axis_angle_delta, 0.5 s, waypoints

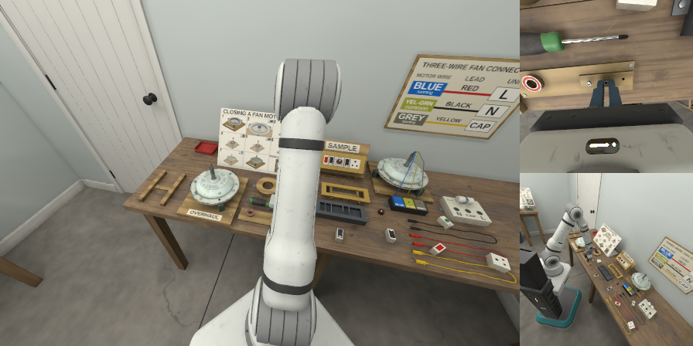R 328 -244 11, 0 0 -100, -75 -66 0, 8. Base. Head -35 43. Camera -8 103 706, 60 -42 -68, -57 -82 0

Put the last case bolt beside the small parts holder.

position: 0.6 0.7 2.0; rotation: 0.00 0.00 -1.00 5.0; gripper: 1.8
base: 0.0 0.0 0.0
head: 0.2 0.0
